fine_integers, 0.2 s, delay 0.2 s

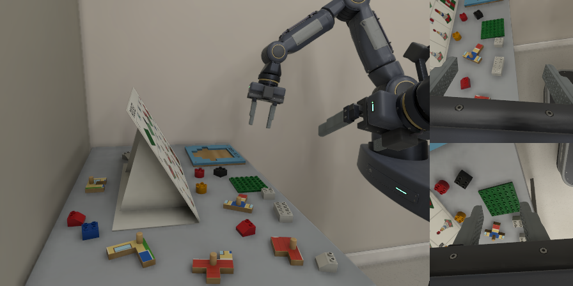R 488 -213 171, 17 21 -96, -98 10 -15, 47. L 409 203 238, 21 -82 -53, -97 -10 -24, 110. Base. Camera 697 706 367, -7 -96 -28, -100 6 4
48766,-21348,17134,-19423,21087,628,4653,40873,20317,23820,16669,-17217,11521,11000,0,0,0

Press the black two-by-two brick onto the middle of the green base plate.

52038,-20512,14123,-22832,19358,-1135,4653,40872,20310,23821,16659,-17223,11530,11000,-1,0,0
